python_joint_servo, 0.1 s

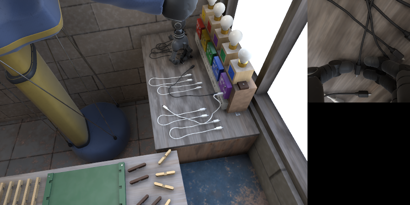R joints 74 31 -112 90 -62 -17 132, 717 -186 786, 2 -7 -100, 96 30 0, 20, tips 0 -22 158, 15 20 160, -15 20 160. Torso joints 909. Camera 297 -1047 1683, 14 57 -81, 93 -36 -10
arm.servo_j([1.296, 0.535, -1.963, 1.569, -1.086, -0.293, 2.301])
arm.gripper.move(0.020)
arm.move_thumb(0.000, -0.022, 0.158)
arm.move_index(0.015, 0.020, 0.160)
arm.move_middle(-0.015, 0.020, 0.160)
torso.move(0.909)

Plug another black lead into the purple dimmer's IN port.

arm.servo_j([1.291, 0.534, -1.963, 1.567, -1.081, -0.296, 2.298])
arm.move_index(0.015, 0.021, 0.159)
